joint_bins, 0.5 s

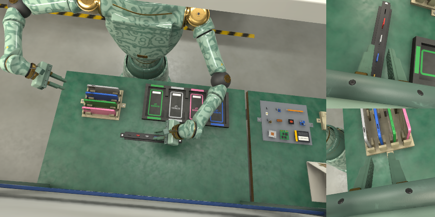R joints 68 81 -58 102 -80 93 -105, 440 -331 147, -3 71 -71, 100 4 0, 28. L joints 72 35 -56 73 -106 88 -87, 604 135 74, 3 -69 -72, -100 -4 0, 24. Torso joints 248. Base. Camera 862 115 1131, -35 3 -94, -12 99 8

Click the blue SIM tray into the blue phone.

128 128 128 128 128 128 128 65 124 126 127 123 128 123 124 56 128 128 128 128
